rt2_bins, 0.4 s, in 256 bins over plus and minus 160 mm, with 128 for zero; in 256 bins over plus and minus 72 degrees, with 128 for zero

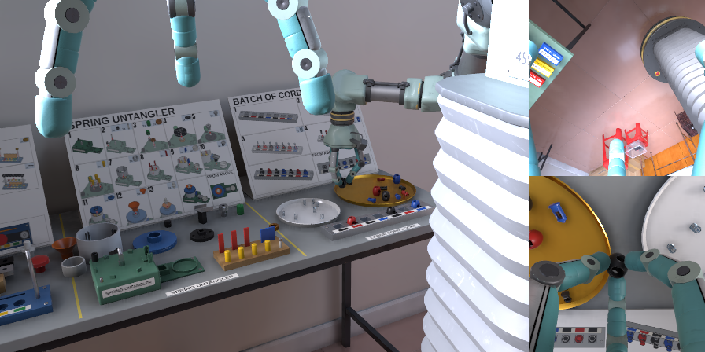R 171 -644 73, 0 -1 -100, 97 -25 0, 17, tips 0 -16 146, 15 8 146, -14 8 146. L 538 260 497, 0 0 -100, 0 -100 0, 142, tips 0 82 147, 71 -41 147, -71 -41 147. Base. Camera 536 581 553, -12 -93 -34, -99 15 -5

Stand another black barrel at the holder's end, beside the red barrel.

0 152 197 128 128 128 151 251 128 128 128 128 128 128 128 128 128 128 128 128 128 128 128 0 128 128 128 128 128 128 128 128 128 128 128 128
